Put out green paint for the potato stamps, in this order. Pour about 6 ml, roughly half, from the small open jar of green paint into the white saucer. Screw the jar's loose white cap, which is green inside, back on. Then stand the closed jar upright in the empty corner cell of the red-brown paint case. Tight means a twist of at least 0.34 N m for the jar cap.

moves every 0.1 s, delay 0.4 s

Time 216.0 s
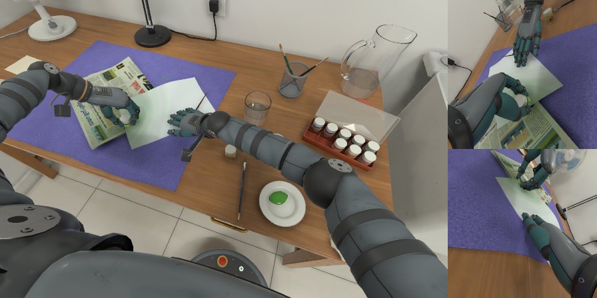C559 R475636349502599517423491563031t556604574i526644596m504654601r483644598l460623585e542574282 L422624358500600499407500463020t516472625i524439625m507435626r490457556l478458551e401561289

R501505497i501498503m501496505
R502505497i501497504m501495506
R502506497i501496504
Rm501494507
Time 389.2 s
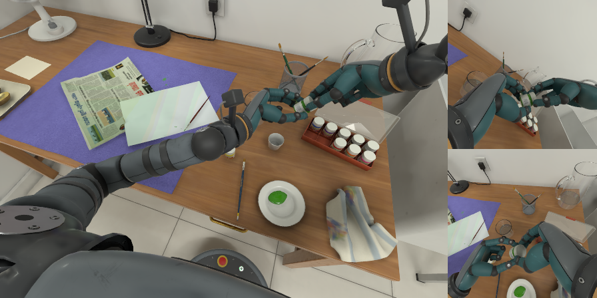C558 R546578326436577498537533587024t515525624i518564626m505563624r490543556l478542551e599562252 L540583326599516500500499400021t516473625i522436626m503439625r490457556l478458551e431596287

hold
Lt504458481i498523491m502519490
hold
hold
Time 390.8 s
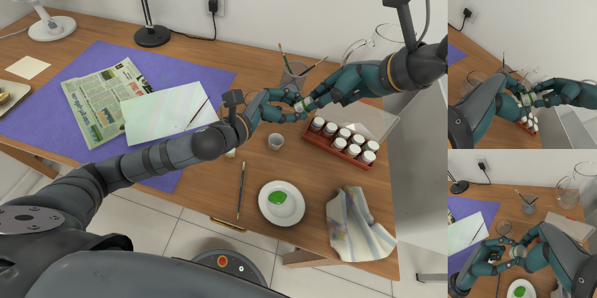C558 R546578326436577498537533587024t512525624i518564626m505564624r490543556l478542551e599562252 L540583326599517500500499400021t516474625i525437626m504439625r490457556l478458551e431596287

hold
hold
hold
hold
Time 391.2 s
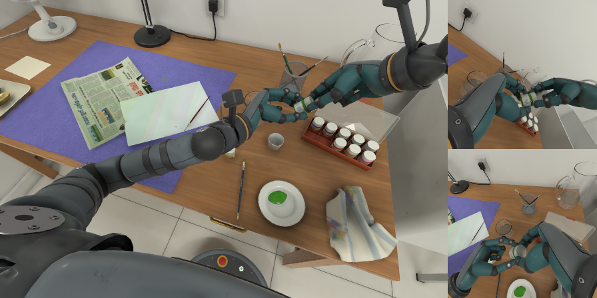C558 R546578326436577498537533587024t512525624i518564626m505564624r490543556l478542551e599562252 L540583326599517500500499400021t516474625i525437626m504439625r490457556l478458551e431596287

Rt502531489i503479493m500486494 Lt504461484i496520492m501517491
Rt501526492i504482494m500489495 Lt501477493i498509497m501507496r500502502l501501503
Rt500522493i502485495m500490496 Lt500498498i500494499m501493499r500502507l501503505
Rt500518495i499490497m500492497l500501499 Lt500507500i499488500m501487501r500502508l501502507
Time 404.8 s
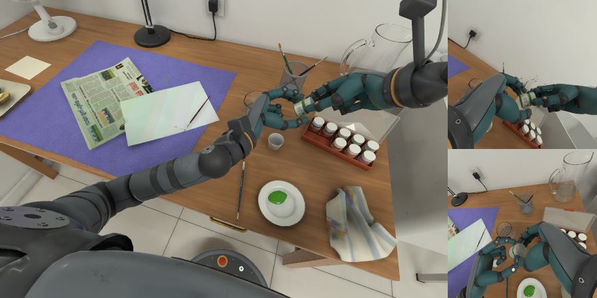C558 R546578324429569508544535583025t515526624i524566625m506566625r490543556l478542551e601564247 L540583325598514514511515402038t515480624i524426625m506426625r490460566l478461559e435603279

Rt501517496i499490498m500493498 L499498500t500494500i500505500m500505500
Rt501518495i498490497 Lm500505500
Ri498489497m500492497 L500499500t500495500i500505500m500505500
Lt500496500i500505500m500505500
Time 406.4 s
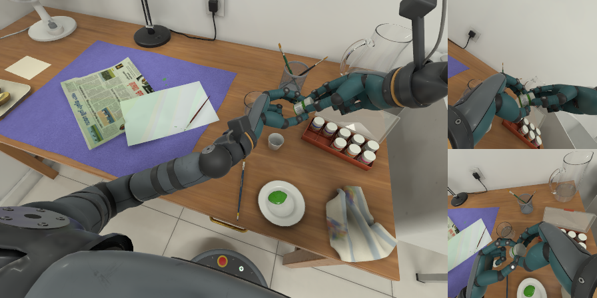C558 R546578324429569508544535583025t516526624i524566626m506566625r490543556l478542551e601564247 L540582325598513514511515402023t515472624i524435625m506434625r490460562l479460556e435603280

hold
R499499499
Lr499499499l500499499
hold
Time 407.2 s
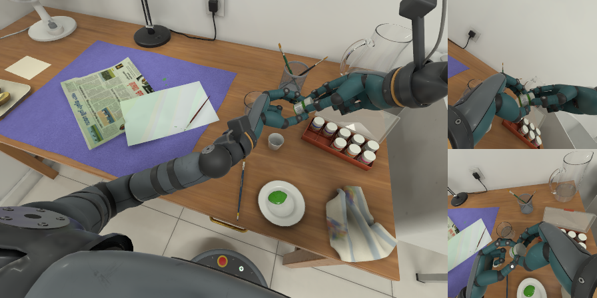C558 R546578324429569508544535583023t516527624i524566626m505566625r490543556l478542551e601564247 L540582325598513513511515402022t515472624i523435625m506434625r490459557l478459552e435603280

R499498499493507500500t504531488i497482494m500485493 L499500499503497500500
R499499499493507500500t506534486i496480493m500483492 L499501499503497500500
R499499498493507501500t508537483i496478491m500481490 L500500499503496500500
R499499498493507501500 L500500499503496500500
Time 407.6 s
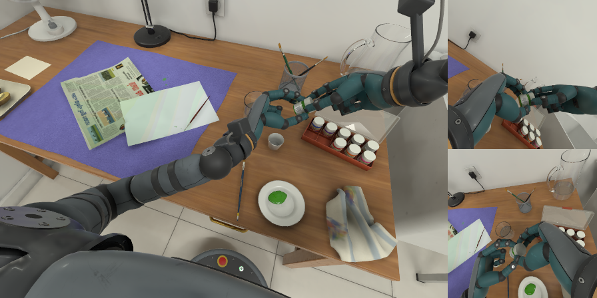C558 R546578324428569509547538580024t515527624i525566626m505566626r490543556l478542551e601564248 L540582325598512515513517402022t515472624i523435625m506434625r490458556l478458551e435604279

R499499498493507500500t510536484 L499500499503497500500
R499499499493507500500t512536484m499479490 L499500500503497500500
R499499499493507501500 L499500500503496500500t501464484i498519493r500499499
R500500498495505500500
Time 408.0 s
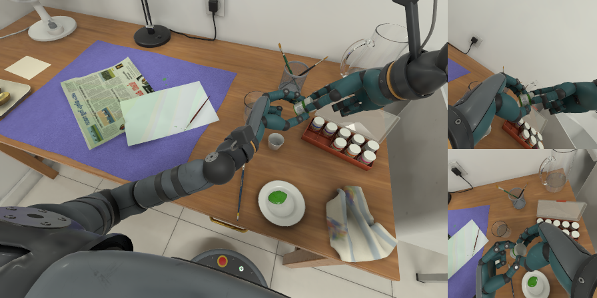C558 R546578324429569509554547570023t511528624i525566626m506567625r490543556l478542551e600562251 L540582324597512520517521404022t517472624i523435625m506435625r490458556l478458551e437606276

R501500499497504500500 L499499499502498500500t503462483i497521493m500518492
R501499499497503500500t511537483m501481491 L498499499
R501499499497502500500 L498499499501499499500
R500500499498503500500 L498499499501499499500i497522492m498520491
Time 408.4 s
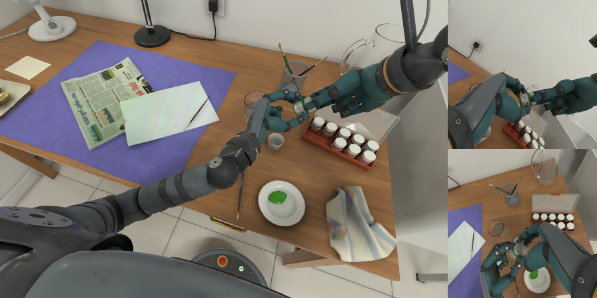C558 R545577324429570509560554559022t512528624i526565625m505566625r490543556l478542551e598560255 L540582325596511525521525406020t517471624i524434625m506436625r490458556l478458551e439607273

R500500499497503500500 L499499499502498500500
R500500499496505500500t512538483i494477491 L499499499502497500500
R500499500494506500500 L499500499502497500500t502465485i499521493m500518491
R500499499495505500500 L498500499502498500500t502464484i499522492m501519491
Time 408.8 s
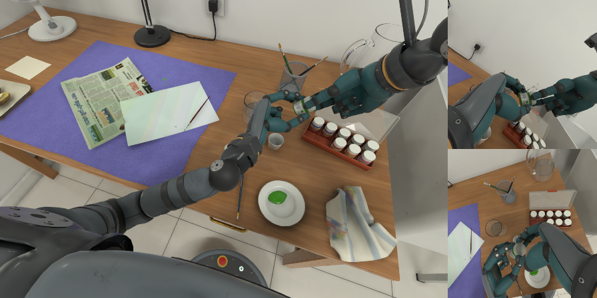C558 R545577324429570509562557554022t513528624i527565625m507566625r490543556l478542551e597560256 L540582325596510526523526406020t518470624i523434626m507435626r490457556l478458551e440608272

R500500499497504500500 L498499499502498500500t501463482i498523491m501519490
R500500499497503499500
R500500499497503499500t513538482 L499499499502499500500
R500500499497503500500 L498499499502498499500
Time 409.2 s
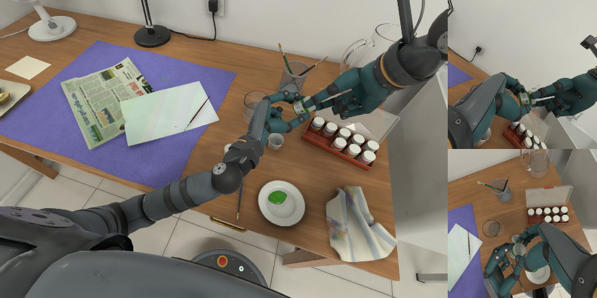C558 R545577324429570509565560546023t513528624i526565626m508566625r490543556l478542551e596559258 L540582324595509529526528408020t519470624i523433626m505436626r490457556l478458551e441609270

hold
R500500499499502500500 L499498499501499500500
hold
hold
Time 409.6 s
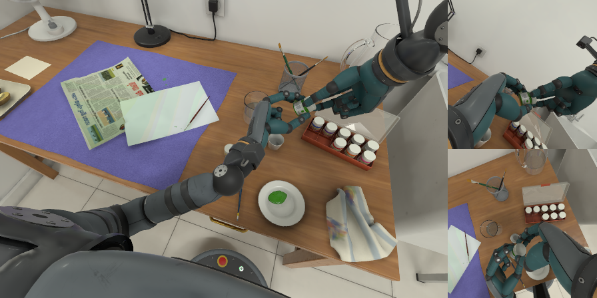C558 R545577324429570509567562541023t514527624i526564625m508566625r490543556l478542551e595558259 L540582324595509530526530408020t520470624i524433626m507436626r490457556l478458551e442610269

R500501499499501499500t514539482
Rt515536484i495480492m498483492 Lt500464484i497523492
Rt515531488i495482494m498486494 Lt498475491i498515495m498511494r500501502l500500501
Rt514527491i495484495m498488495 Lt495497499i499501499m499497498r500501504l501501503
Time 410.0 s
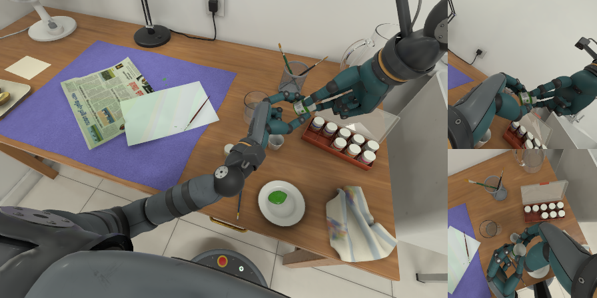C558 R545577324429570509567563539023t514527624i526564625m508566625r490543556l478542551e595558259 L540582324595508531527531409020t520469624i524433626m507436626r490457556l478458551e442610269

Rt511524492i496486495m498489495 Lt494512500i500492499m499488499r500502509l501502505
Rt502519495i497489496m499494498r499501499l500500499 Lt496516501i500491499m500486500l500501504
Rt493515496i499491497m500499500 Lt497515501i500491500m500490501
Rt490512497m501500500 L499501499t499506500i500497500m500497500r500500502l500500502
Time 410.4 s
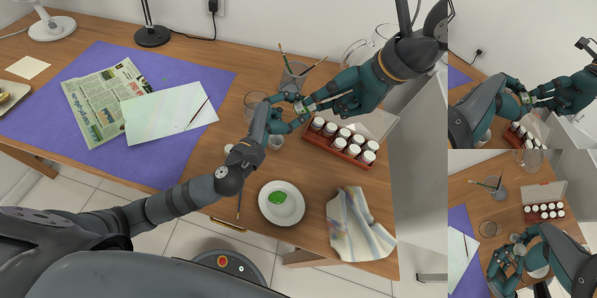C558 R546577324429570509567563539023t516527624i526564626m507566625r490543556l478542551e595558259 L540582324595508531527531409020t521470624i524433626m507436626r490457556l478458551e442610269

Rt491510498i499492498m501500500 Lt501500500
Rm500497499 Lt501498500m500501500l500500502
Rt498511497r500500501 Li500501500
R499499499t501512497i499493498 Ll500500501
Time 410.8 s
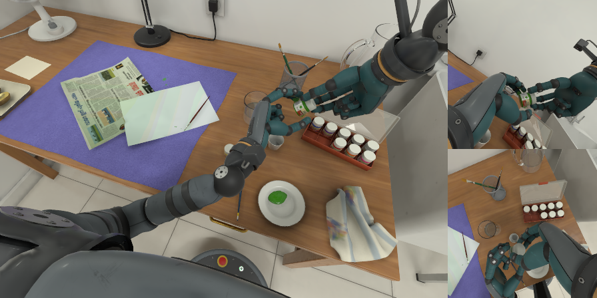C558 R546578324430570509568563538023t525526624i523566626m505563624r490543555l478542550e595558259 L540582324594508532528531409045t515483624i523423625m506423625r490459565l478460556e442610268

hold
Ll501501501
hold
Rt501513497m501495498l500500501
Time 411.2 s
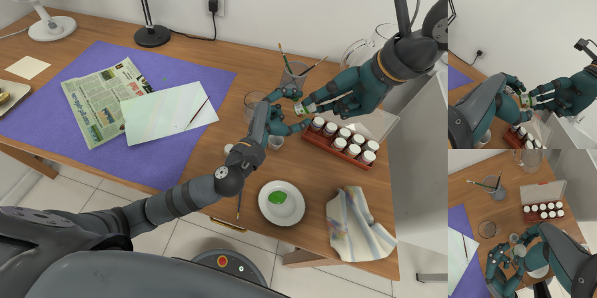C558 R546578324430570509568563538025t516525625i524565626m506566625r489543555l478542550e595558260 L540582324594508532528531409045t515483624i524423625m506423625r490459566l478460559e442610268

hold
Rt501514497
Rm500494498
Ri499492498l501500500
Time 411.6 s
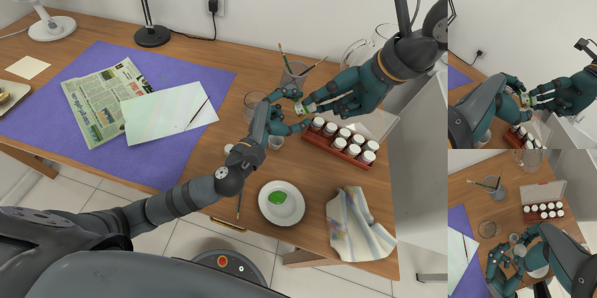C558 R546577324430570509568563538025t516525625i524565626m505566625r490543556l478542550e595558260 L540582324594508532528531409044t515483624i523424625m506424625r490459566l479461560e442610268

Rt500514497
Rt500515496
Ri498492498
hold
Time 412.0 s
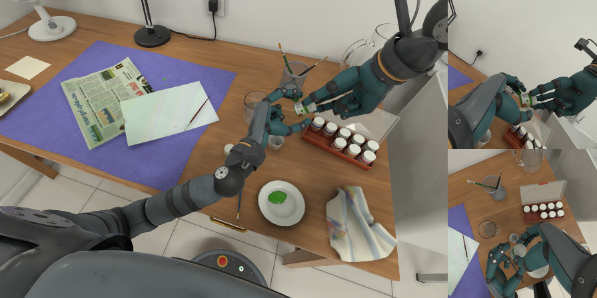C558 R546577324430570509568563538025t516525625i524565626m506566625r490543556l478542551e595558260 L540582324594508532528531409044t515483624i523424625m506424625r490459566l479461560e442610268

hold
hold
Rt502513497i499493498
Rt502512497m500495498
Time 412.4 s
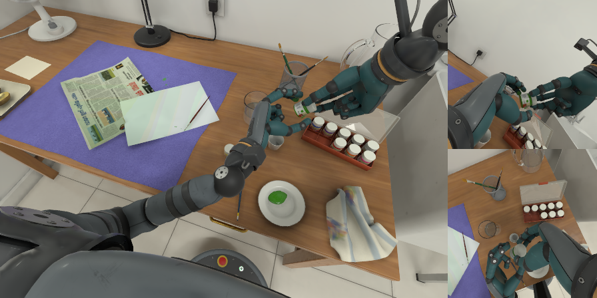C558 R546577324430570509568563538025t515526625i524565626m506566625r490543556l478542551e595558260 L540582324594508532528531409044t515483624i523424625m506424625r490459566l479461560e442610268

hold
hold
Ri499494498
hold
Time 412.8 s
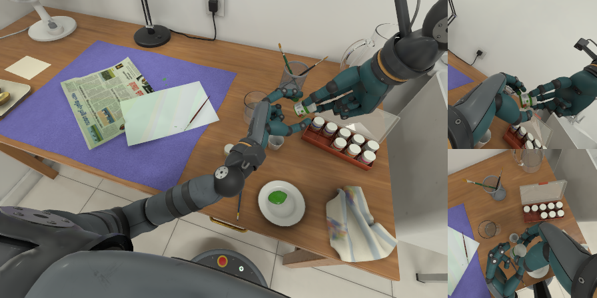C558 R546577324430570509568563538025t515526625i524565626m506566625r490543556l478542551e595558260 L540582324594508532528531409044t515483624i523424625m506424625r490459566l479461560e442610268

hold
hold
hold
hold
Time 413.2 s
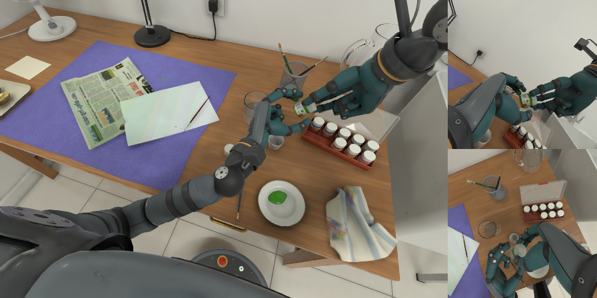C558 R546577324430570509568563538025t516525624i524565626m506566625r490543556l478542551e595558260 L540582324594508532528531409044t515483624i523424625m506424625r490459566l479461560e442610268

hold
L493499497t500501500i500499500m500499500
L486498495
L478498494500499500500e479495497
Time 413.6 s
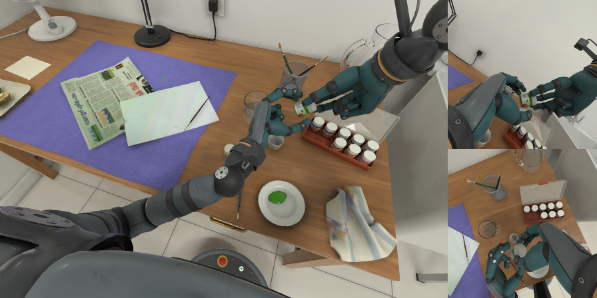C558 R546577324430570509568563538025t516525624i524565625m506566625r490543556l478542551e595558260 L540582324594508532528531409044t515483624i523424625m506424625r490459566l479461560e442610268

L472499494500498501500e474493496
R500501500501497499500 L468501501499495503500e474492496
R502502501503494498500 L467503510499491506500e479492499
R504504503504490497500 L467505519498488508500e484492503
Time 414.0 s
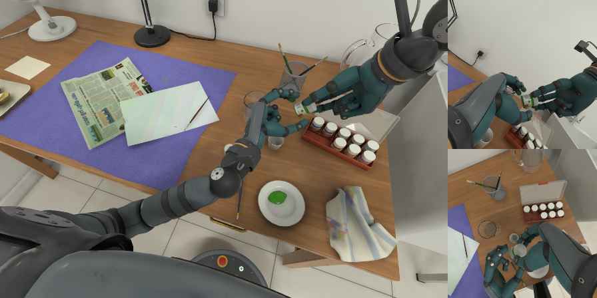C558 R546577324430570509568563538025t516525624i524565625m506566625r490543556l478542551e595558260 L537582323594508532528531409045t515483624i524423625m506423625r490459566l479461560e439610267

R505507504506486495500 L467507525498486509500e489493506
R505507505507485495500 L468508528498485510500e493494507
R505507505507485495500 L468508528498484511500e496494508
R506506505507485494500 L467508527498484511500e497495508
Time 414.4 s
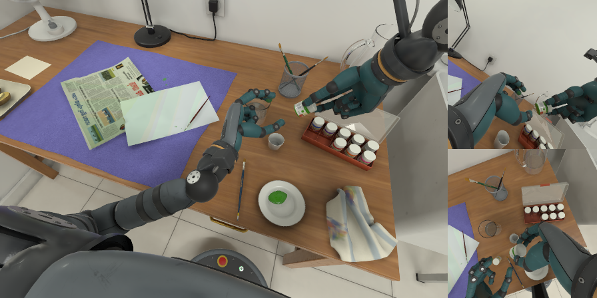C558 R546578325430571507567561542025t516525624i524565625m506566625r490543556l478542551e595558259 L524583325591513539534532411046t515483624i524423625m506423625r490459566l479461560e428606266

R506507505507485494500 L467508527497484510500e498496508
R506507505507484495500t501513497i498493498m500494498 L466508526496484509500e499497508
R506507505507484495500t501514497 L464508525496484509500e499497507
R505507504507485494500t501515496i498492498 L461509524495484508500e498496507
